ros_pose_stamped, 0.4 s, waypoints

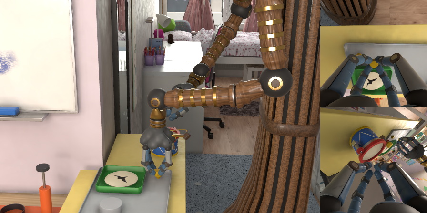R 381 -106 160, 46 69 -56, 31 47 83, 17, tips 0 -21 181, 16 0 179, 0 16 179, -15 0 179. L 394 278 71, 1 0 -100, -74 67 0, 19, tips 0 20 177, 18 -1 177, 0 -19 177, -21 0 177. Camera 208 1738 829, 11 -94 -32, -99 -12 0
right_pose: {position: {x: 0.3810, y: -0.1056, z: 0.1600}, orientation: {x: 0.254, y: 0.846, z: 0.449, w: 0.135}}
right_gripper: {position: 0.0168}
right_thumb: {thumb_x: 0.0000, thumb_y: -0.0208, thumb_z: 0.1811}
right_index: {index_x: 0.0156, index_y: 0.0002, index_z: 0.1786}
right_middle: {middle_x: 0.0003, middle_y: 0.0156, middle_z: 0.1789}
right_ring: {ring_x: -0.0150, ring_y: -0.0003, ring_z: 0.1786}
left_pose: {position: {x: 0.3944, y: 0.2777, z: 0.0715}, orientation: {x: -0.407, y: 0.914, z: 0.000, w: 0.004}}
left_gripper: {position: 0.0194}
left_thumb: {thumb_x: 0.0000, thumb_y: 0.0199, thumb_z: 0.1773}
left_index: {index_x: 0.0183, index_y: -0.0005, index_z: 0.1770}
left_middle: {middle_x: -0.0004, middle_y: -0.0191, middle_z: 0.1767}
left_ring: {ring_x: -0.0207, ring_y: 0.0004, ring_z: 0.1772}

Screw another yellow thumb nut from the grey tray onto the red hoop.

right_pose: {position: {x: 0.3565, y: -0.0846, z: 0.1421}, orientation: {x: 0.226, y: 0.851, z: 0.458, w: 0.122}}
right_gripper: {position: 0.0126}
right_thumb: {thumb_x: 0.0000, thumb_y: -0.0158, thumb_z: 0.1791}
right_index: {index_x: 0.0160, index_y: 0.0003, index_z: 0.1788}
right_middle: {middle_x: 0.0003, middle_y: 0.0160, middle_z: 0.1791}
right_ring: {ring_x: -0.0154, ring_y: -0.0004, ring_z: 0.1788}
left_pose: {position: {x: 0.3993, y: 0.2573, z: 0.1536}, orientation: {x: -0.646, y: 0.763, z: 0.000, w: 0.002}}
left_gripper: {position: 0.0049}
left_thumb: {thumb_x: 0.0000, thumb_y: 0.0062, thumb_z: 0.1695}
left_index: {index_x: -0.0039, index_y: -0.0004, index_z: 0.1637}
left_middle: {middle_x: -0.0001, middle_y: 0.0023, middle_z: 0.1635}
left_ring: {ring_x: 0.0010, ring_y: 0.0003, ring_z: 0.1644}
